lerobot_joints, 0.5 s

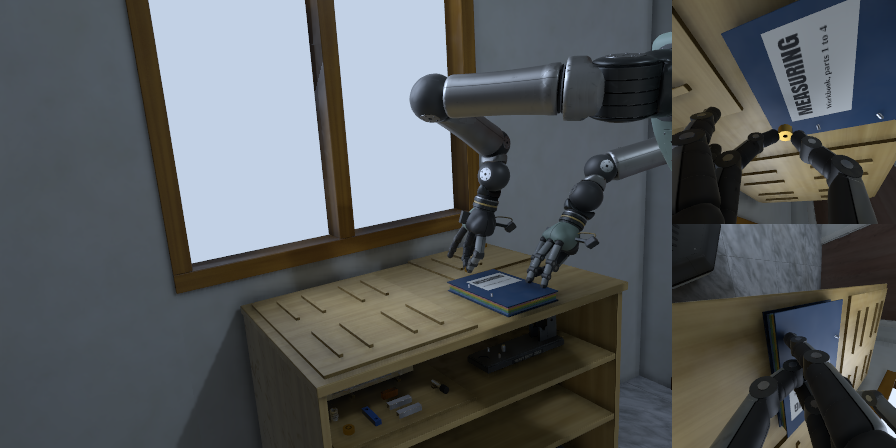R joints 68 -2 -101 85 -43 0 57, 339 268 41, -25 59 -77, -30 71 64, 0, tips 0 26 136, 23 9 155, 0 33 156, -23 9 156. L joints 99 60 -125 114 -79 -17 146, 420 424 70, -1 31 -95, -100 -3 0, 12, tips 0 17 145, 23 -77 145, 0 -13 146, -23 -81 143. Torso joints 745. Base. Camera -843 782 495, 98 -2 -22, -4 -99 -10
{"right_j1.pos": 68.3, "right_j2.pos": -2.1, "right_j3.pos": -100.6, "right_j4.pos": 84.7, "right_j5.pos": -42.9, "right_j6.pos": -0.5, "right_j7.pos": 56.6, "right_grip.pos": 0, "right_thumb_x.pos": 0.0, "right_thumb_y.pos": 25.7, "right_thumb_z.pos": 135.8, "right_index_x.pos": 23.0, "right_index_y.pos": 9.1, "right_index_z.pos": 155.5, "right_middle_x.pos": 0.0, "right_middle_y.pos": 33.4, "right_middle_z.pos": 155.7, "right_ring_x.pos": -23.0, "right_ring_y.pos": 9.2, "right_ring_z.pos": 155.5, "left_j1.pos": 99.5, "left_j2.pos": 59.9, "left_j3.pos": -124.7, "left_j4.pos": 114.3, "left_j5.pos": -78.9, "left_j6.pos": -17.2, "left_j7.pos": 146.4, "left_grip.pos": 9, "left_thumb_x.pos": 0.0, "left_thumb_y.pos": 17.0, "left_thumb_z.pos": 145.0, "left_index_x.pos": 23.0, "left_index_y.pos": -77.5, "left_index_z.pos": 145.0, "left_middle_x.pos": 0.0, "left_middle_y.pos": -12.5, "left_middle_z.pos": 146.5, "left_ring_x.pos": -23.0, "left_ring_y.pos": -81.4, "left_ring_z.pos": 143.5, "t1.pos": 744.6, "forward.pos": 0.0, "left.pos": 0.0, "turn_left.pos": 0.0}

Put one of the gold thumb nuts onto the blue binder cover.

{"right_j1.pos": 68.1, "right_j2.pos": -2.2, "right_j3.pos": -100.7, "right_j4.pos": 84.4, "right_j5.pos": -42.8, "right_j6.pos": -0.4, "right_j7.pos": 56.4, "right_grip.pos": 0, "right_thumb_x.pos": 0.0, "right_thumb_y.pos": 31.7, "right_thumb_z.pos": 130.1, "right_index_x.pos": 23.0, "right_index_y.pos": 9.0, "right_index_z.pos": 155.6, "right_middle_x.pos": 0.0, "right_middle_y.pos": 22.4, "right_middle_z.pos": 155.1, "right_ring_x.pos": -23.0, "right_ring_y.pos": 9.1, "right_ring_z.pos": 155.5, "left_j1.pos": 99.8, "left_j2.pos": 66.0, "left_j3.pos": -125.7, "left_j4.pos": 118.9, "left_j5.pos": -81.2, "left_j6.pos": -16.8, "left_j7.pos": 156.8, "left_grip.pos": 0, "left_thumb_x.pos": 0.0, "left_thumb_y.pos": 13.2, "left_thumb_z.pos": 144.0, "left_index_x.pos": 23.0, "left_index_y.pos": -87.0, "left_index_z.pos": 140.1, "left_middle_x.pos": 0.0, "left_middle_y.pos": -6.7, "left_middle_z.pos": 144.5, "left_ring_x.pos": -23.0, "left_ring_y.pos": -87.4, "left_ring_z.pos": 140.0, "t1.pos": 747.0, "forward.pos": 0.0, "left.pos": 0.0, "turn_left.pos": 0.0}
